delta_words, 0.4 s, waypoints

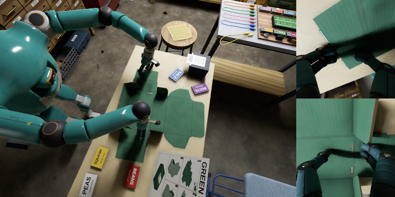R -22 750 183, 1 100 -1, -16 -1 -99, 73, tips 0 -45 145, 12 46 147, -12 45 147. L -18 764 545, -15 98 -11, -62 -18 -77, 40, tips 0 29 129, 12 -29 130, -12 -27 131. Base. Camera 769, 0 91 42, 100 0 0

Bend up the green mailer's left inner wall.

R down 16 tipaway 1 close 3t500500500i500500501m500492500 L left 4 near 9 tipnear 4 tipright 4 close 1t500500500i500501501m500500499 B500500500
